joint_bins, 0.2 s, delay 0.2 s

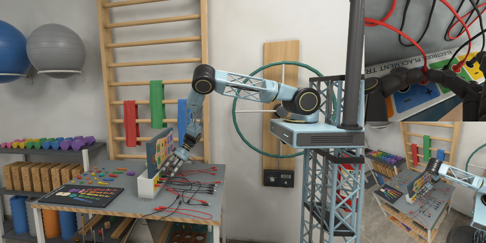R joints -9 72 -41 106 -61 -66 -12, 768 -142 867, 53 36 -77, -2 91 41, 4, tips 0 -16 159, 30 94 176, 0 11 162, -30 94 177. Torso joints 665. Camera 542 1211 1394, 10 -98 -15, -99 -10 -4

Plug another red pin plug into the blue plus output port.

128 128 128 127 127 129 129 0 128 128 128 128 128 128 128 128 128 128 128 128 128
